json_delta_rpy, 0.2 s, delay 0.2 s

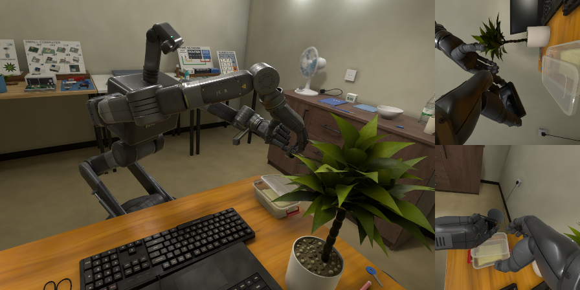R 687 -19 238, -16 14 -98, 89 45 -8, 76, tips 15 2 124, 21 93 126, 4 93 126, -12 92 122, -27 92 108. L 691 73 176, 86 22 -46, -42 82 -40, 57, tips 16 2 126, 16 -95 127, 6 -45 63, -10 -43 56, -22 -42 51. Base. Camera 871 -685 535, -48 76 -43, 83 56 6

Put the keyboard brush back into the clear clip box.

{"right": {"position": {"x": 4.1, "y": 11.0, "z": -18.0}, "rotation": {"roll": -2.1, "pitch": -2.5, "yaw": 7.3}, "grip": 1.00, "thumb": {"thumb_x": 0.0, "thumb_y": -6.3, "thumb_z": -3.7}, "index": {"index_x": -0.2, "index_y": 4.1, "index_z": -3.0}, "middle": {"middle_x": 0.0, "middle_y": 5.2, "middle_z": -3.3}, "ring": {"ring_x": -0.1, "ring_y": 4.2, "ring_z": -3.2}, "little": {"little_x": 0.7, "little_y": 1.1, "little_z": -0.7}}, "left": {"position": {"x": 12.3, "y": 22.2, "z": -5.4}, "rotation": {"roll": -2.9, "pitch": 6.9, "yaw": 1.8}, "grip": 0.44, "thumb": {"thumb_x": 1.8, "thumb_y": 0.6, "thumb_z": 0.8}}}
